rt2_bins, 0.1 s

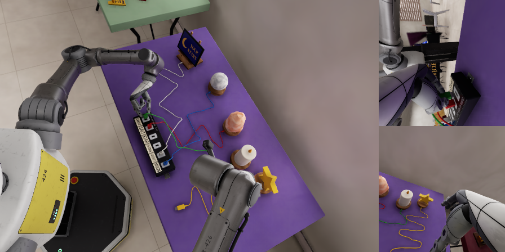R 674 25 334, 0 0 -100, 100 0 0, 104, tips 9 -10 133, 25 112 135, 7 113 135, -11 113 131. L 371 386 81, 34 -75 -57, 90 43 -3, 4, tips 16 -36 134, 17 -64 135, 7 -49 68, -11 -47 60. Camera 459 -104 1030, 11 42 -90, 99 0 12

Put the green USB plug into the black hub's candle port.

0 128 128 128 128 128 128 0 128 128 128 128 128 128 128 128 128 128 128 128 128 128 128 126 127 127 255 128 128 128 128 128 128 128 128 128 128 128 128
